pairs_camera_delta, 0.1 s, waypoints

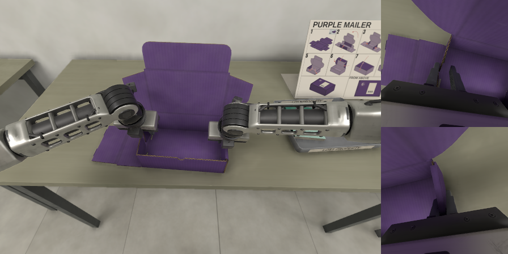R 110 44 600, 3 30 95, 100 6 -5, 9. L -143 13 578, 3 31 95, 100 6 -5, 26. Base. Head 0 50. Camera 516, 0 -65 -76

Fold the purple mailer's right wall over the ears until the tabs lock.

R: position x=+2 y=+6 z=+6 rotation rx=-0.7 ry=+0.5 rz=-0.2 grip=-4 | L: position x=+0 y=-16 z=-24 rotation rx=-7.0 ry=-0.4 rz=+0.3 | base forward=+0 left=+0 turn_left=+0.0 | head pan=+0.3 tilt=-0.2
